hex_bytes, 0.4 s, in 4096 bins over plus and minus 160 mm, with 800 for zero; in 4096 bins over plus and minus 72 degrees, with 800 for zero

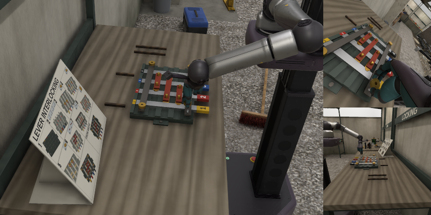R 145 867 1195, -1 100 0, 3 0 100, 21, tips 15 28 124, 24 63 125, 6 65 125, -10 43 56, -22 42 51. Base. Camera 951, 3 60 80, 100 -5 0

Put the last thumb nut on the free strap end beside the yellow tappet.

7F17C78518017FD78BEFB800800800800800800800800800800800800800800800800800800
